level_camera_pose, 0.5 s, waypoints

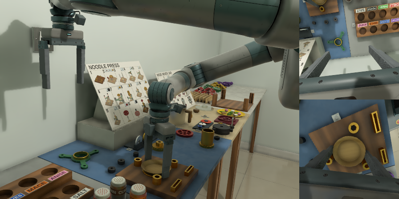R 44 411 778, 0 100 0, 51 0 -86, 103. L -269 136 792, 0 100 0, -49 0 -87, 128. Base. Camera 449, 1 22 98, 100 -5 0
R511603445500600500551500414103 L433534448500600500451500413128 B500500500

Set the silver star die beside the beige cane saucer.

R511601445500600500551500414114
